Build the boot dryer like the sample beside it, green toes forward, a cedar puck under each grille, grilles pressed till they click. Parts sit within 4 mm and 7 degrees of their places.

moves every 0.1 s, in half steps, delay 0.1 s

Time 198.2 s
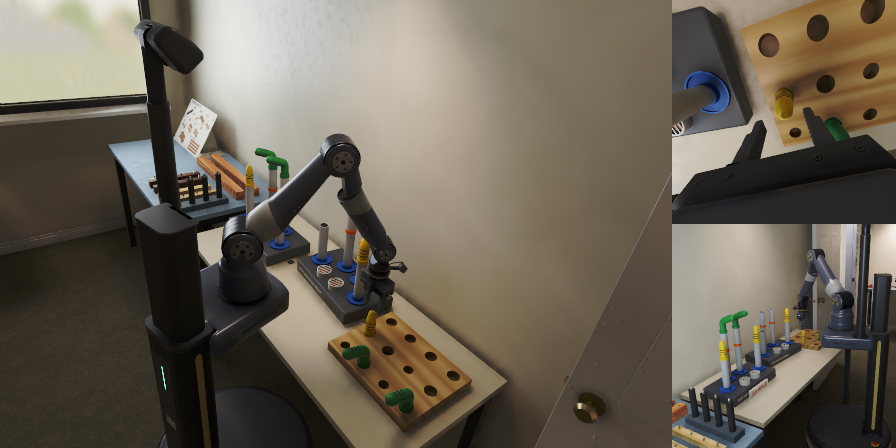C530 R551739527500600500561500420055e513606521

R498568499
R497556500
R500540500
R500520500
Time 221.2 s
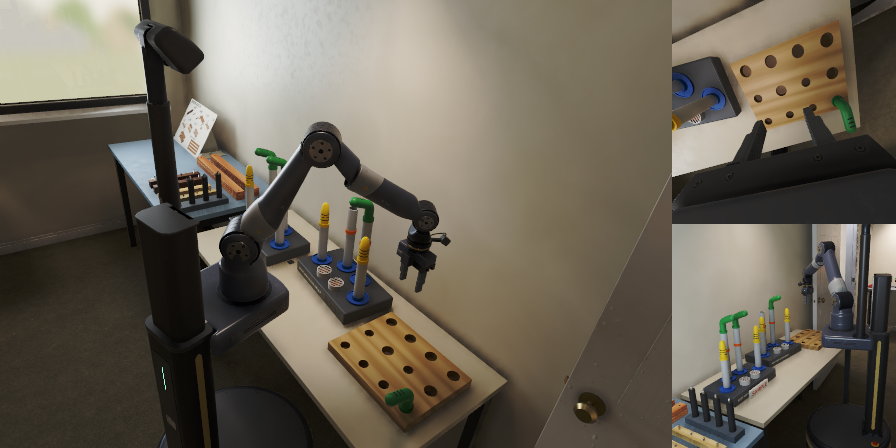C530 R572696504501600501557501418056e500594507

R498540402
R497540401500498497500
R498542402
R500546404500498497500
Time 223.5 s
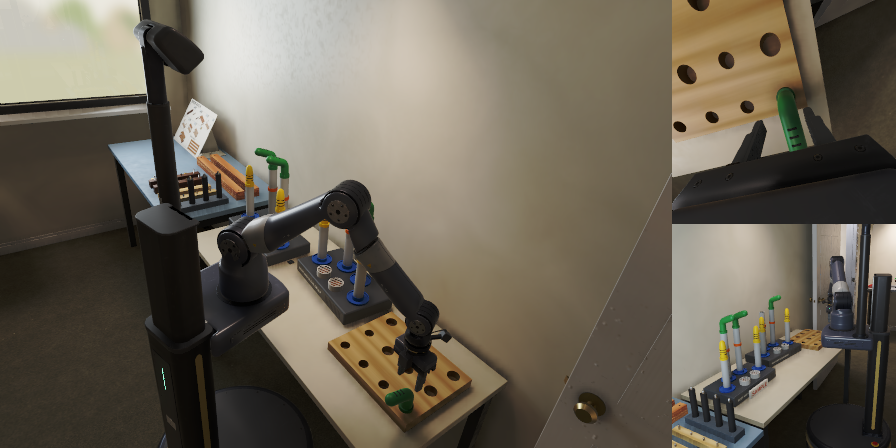C530 R571737454504600503560500420056e516618477

R504570498
R503560500
R500546503
R500534503
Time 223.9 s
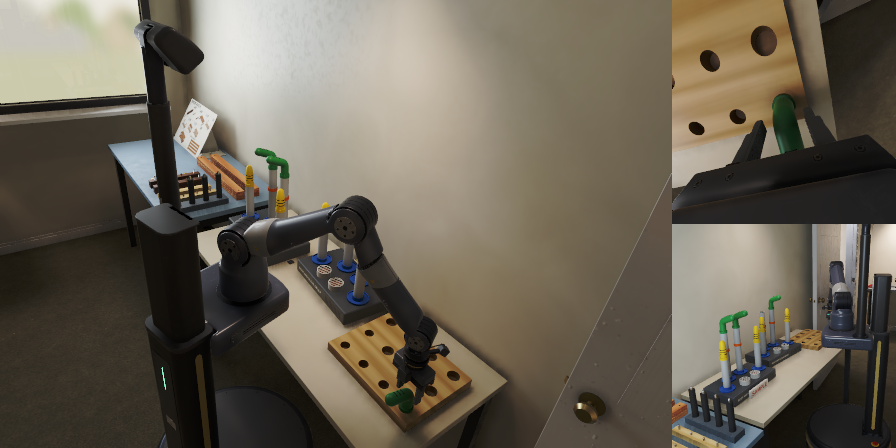C530 R573751453504600503560500420056e522627475

R500516503
R499506502
hold
hold
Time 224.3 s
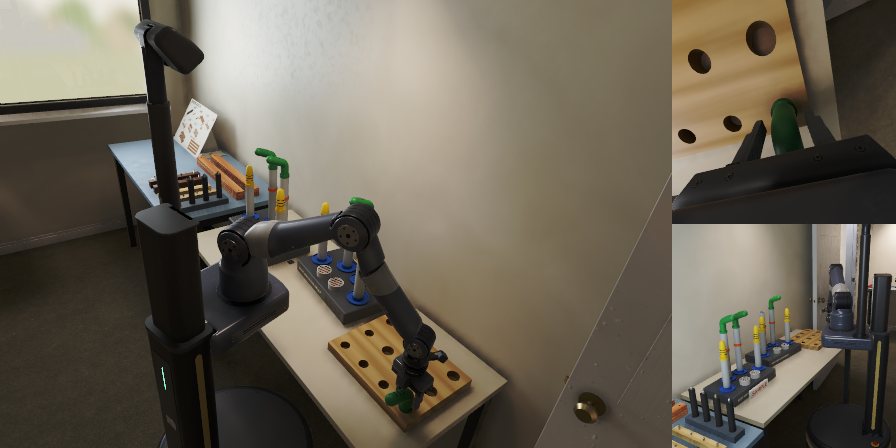C530 R573756454504600503560500420056e523631474

R499496502500500500466
hold
hold
hold
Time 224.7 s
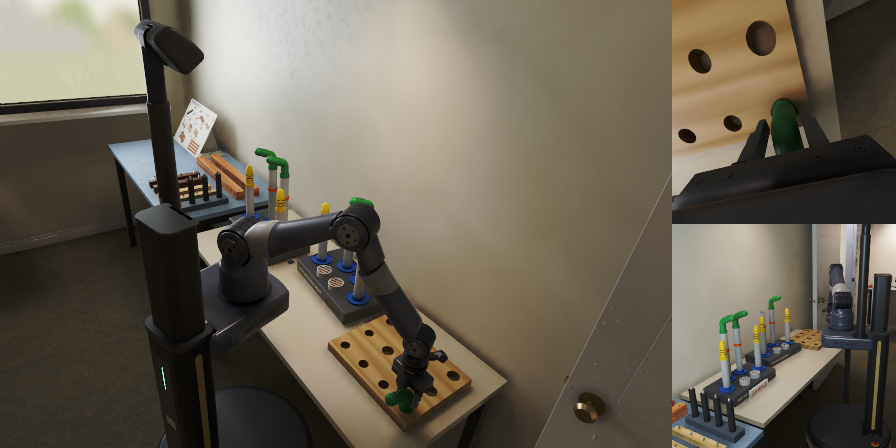C530 R573756454504600503560500420041e523631474

hold
hold
R500494500
R500466500
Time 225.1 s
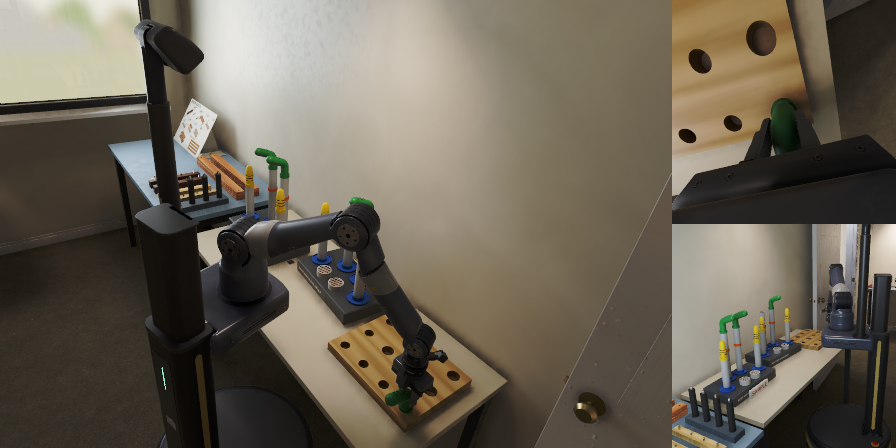C530 R573756454504600503560500420033e523631474

R499436502
R499426513
R502426525
R506428551
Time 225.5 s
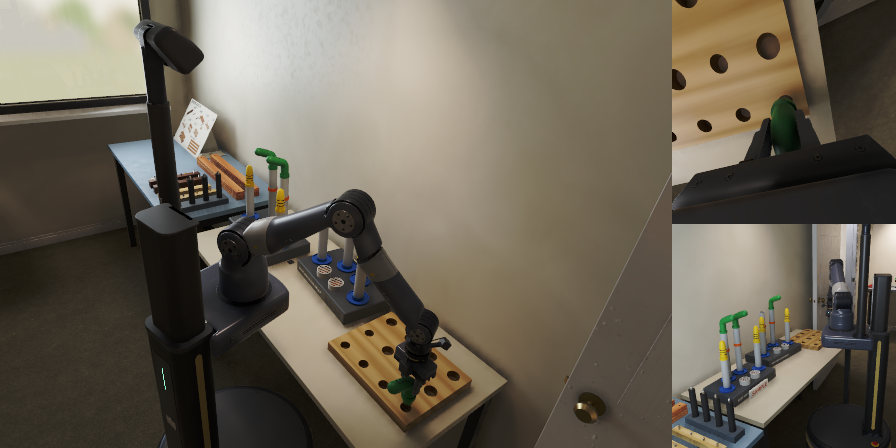C530 R573743455504600503560500420033e520623476

R509430575499502502500
R511434590
R512438593
R512440593500502503500
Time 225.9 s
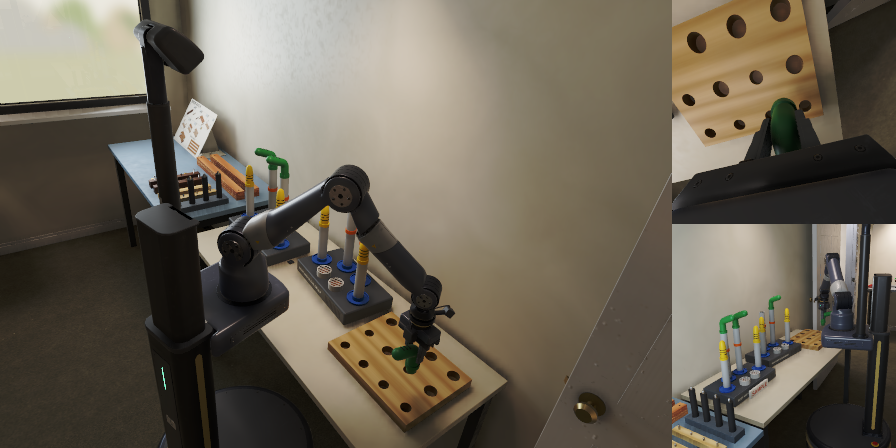C530 R576728472504600502559500420033e516612487

R512440593
R513440591
R512440593500500500500
R512442593499502502500
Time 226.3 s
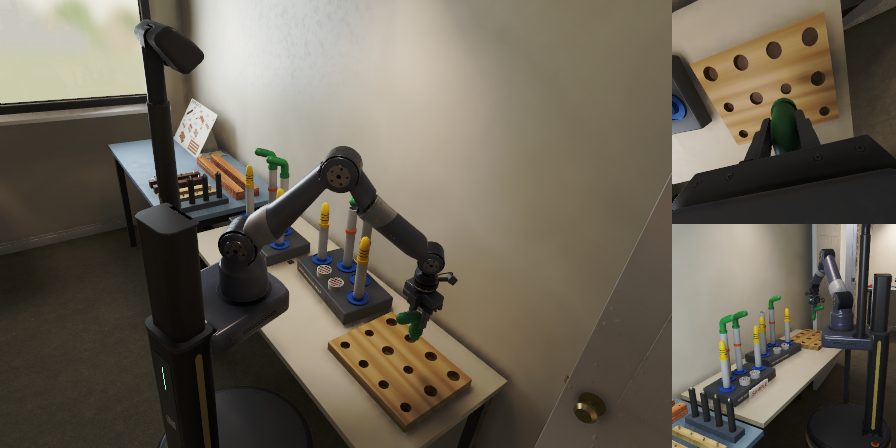C530 R579715492502600502559500419033e512605499

R512442593
R512440593
R510440591500502500500
R509438593499502502500
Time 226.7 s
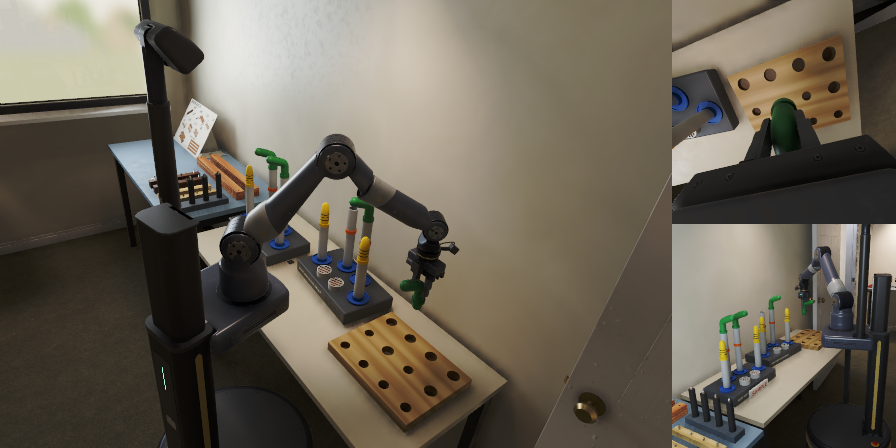C530 R582702513502600501558500418033e509601509

R502440592
R493440593
R486438589502502501500
R479438588
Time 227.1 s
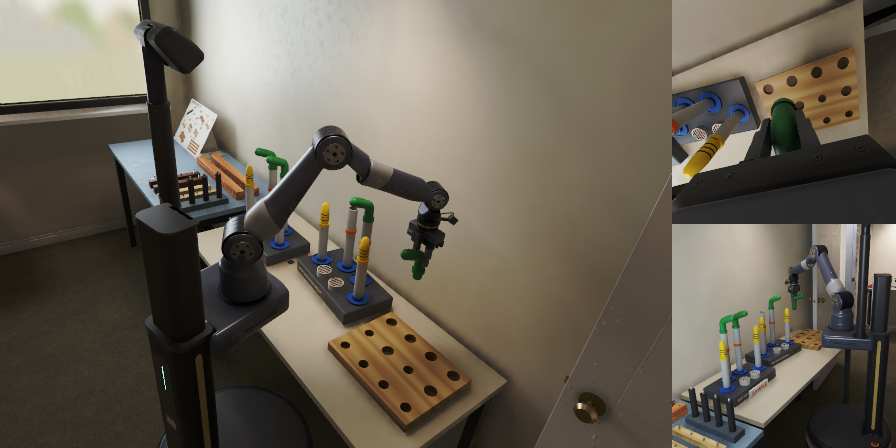C530 R582689533501600500557500418033e505598518

R470438586499502502500
R460438582
R453440578
R448440577502502501500
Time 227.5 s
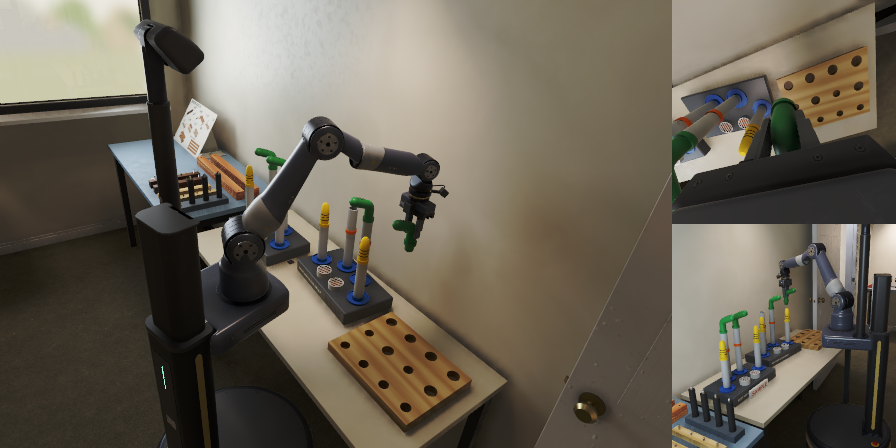C530 R575675552500600500556500417033e499595526

R445440574
R444440573499502502500
R444442573
R442442575
